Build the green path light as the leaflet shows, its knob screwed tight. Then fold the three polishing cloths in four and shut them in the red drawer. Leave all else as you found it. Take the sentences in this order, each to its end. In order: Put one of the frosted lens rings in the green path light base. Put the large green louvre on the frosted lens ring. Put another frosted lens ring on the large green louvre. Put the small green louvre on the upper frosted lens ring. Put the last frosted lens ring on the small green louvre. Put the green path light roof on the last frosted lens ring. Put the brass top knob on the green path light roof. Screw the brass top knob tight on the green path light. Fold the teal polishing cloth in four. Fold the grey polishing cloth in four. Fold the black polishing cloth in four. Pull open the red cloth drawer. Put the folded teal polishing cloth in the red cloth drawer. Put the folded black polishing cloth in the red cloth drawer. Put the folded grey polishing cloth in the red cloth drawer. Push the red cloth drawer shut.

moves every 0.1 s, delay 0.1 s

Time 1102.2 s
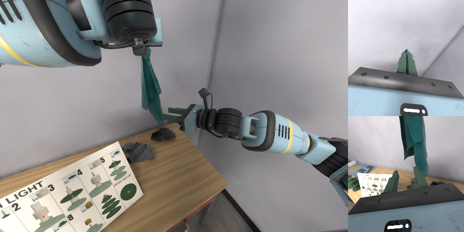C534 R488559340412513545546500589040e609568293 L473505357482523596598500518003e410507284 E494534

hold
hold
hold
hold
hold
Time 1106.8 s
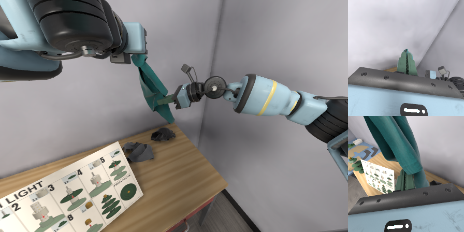C534 R485553351411542520521499598002e600542301 L469508345507526596600501493003e391513277 E494534

R526489497497490488500 L495506484499510500500
R522488495498490488500 L496507484499509500500
R516488492500490488500 L496510485499509500500
R513488492501490488500 L496511486499509500500e482509487
R513487492502490488500 L495511486499508500500
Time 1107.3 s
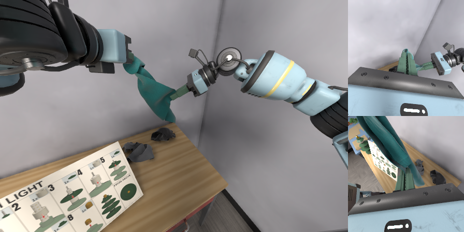C534 R497547348421561503502499600002e598535301 L467512336524528593597500475003e380519271 E494534

R513487492502490488500 L496511486499508500500
R513487492501491487500 L496512486499509501500
R513487492501491487500 L496512487499509501500
R514487492502490488500 L496511486499508500500
R514487492502490488500 L496511486498508500500
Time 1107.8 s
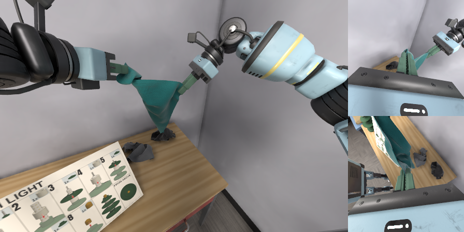C534 R504540343437577492484497599002e592525301 L465519329538529588592500460003e371525264 E494534

R514487492502490488500e487477497 L496511486498509501500
R514486493501491488500e487475495 L495511485499509501500
R513486493501491488500e486481497 L495511485499508500500
R509492495501494492500e490491500 L497508491499505500500
R504497498e497496499 L499503497
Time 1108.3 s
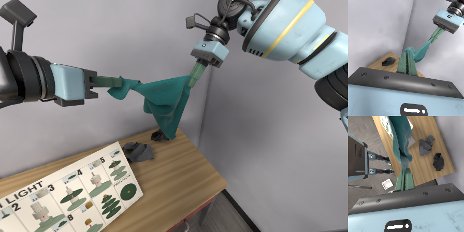C534 R511532339458589485466500594002e586515299 L462524321550531581585500447003e364531256 E494534

R503499501500499500500
hold
R500501500500500500500
hold
hold
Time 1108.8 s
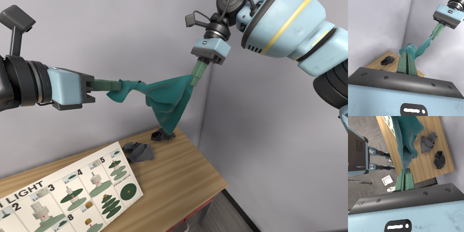C534 R512533339459590485465500594002e586515299 L462525321551532580585500447003e364531256 E494534

hold
hold
hold
hold
hold
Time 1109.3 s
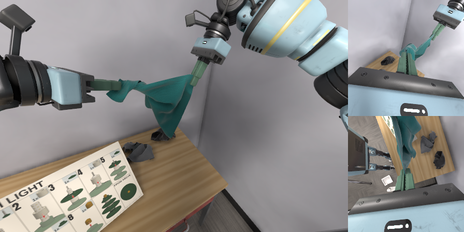C534 R512533339459590485465500594002e586515299 L462525321551532580585500447003e364531256 E494534

hold
hold
hold
hold
hold
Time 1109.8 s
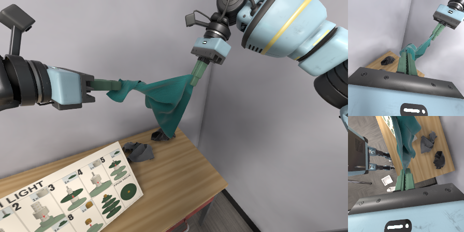C534 R512533339459590485465500594002e586515299 L462525321551532580585500447003e364531256 E494534

L500500500500501500522
hold
hold
hold
L499500500500500500515
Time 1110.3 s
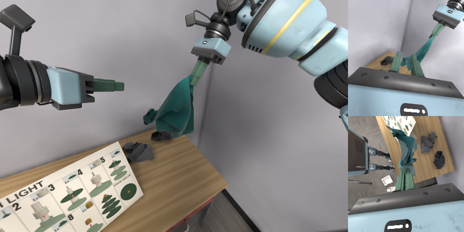C534 R512533339459590485465500594002e586515299 L462525321551532580584500446025e364531256 E494534

L497500501
R503496502 L493500502
R510488506 L486498503
R513480507500499501500 L485503505
R506479505499497502500 L495517509502502499500
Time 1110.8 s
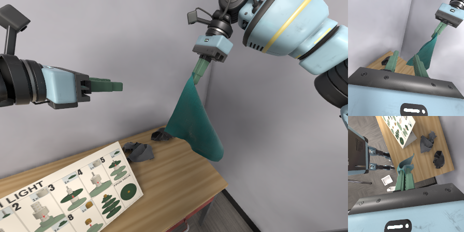C534 R515529341458590485465500594002e585514299 L458525322551532580584500446040e361533252 E494534

R498480502498495503500 L506530512503503498500
R494481501498495504500 L509534514503504498500e500517506
R494480501498495504500 L509533514503504498500e501517506
R495480500498495504500 L509533513503504498500e501520507
R495479499499495505500 L509532512503504498500e503521507
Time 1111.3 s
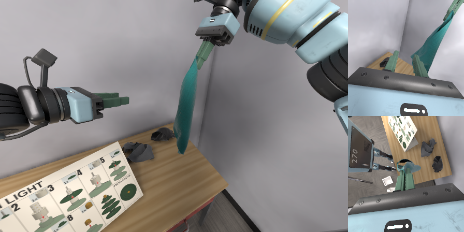C534 R514517342454586478458501591002e575509299 L461541328557526578581500441040e361543254 E494534

R495482501498495505500 L509535513502503498500e503523508
R495482501498495504500 L508527511502503498500
L504516506
R499498500
hold
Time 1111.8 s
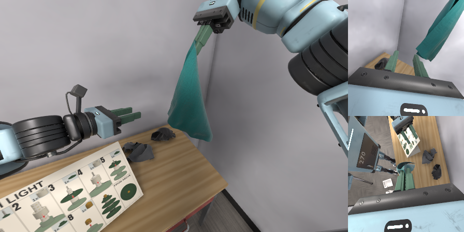C534 R511510342451583472451500587002e567507299 L464554334562522576578500437040e362551257 E494534

L500500499
hold
hold
hold
hold
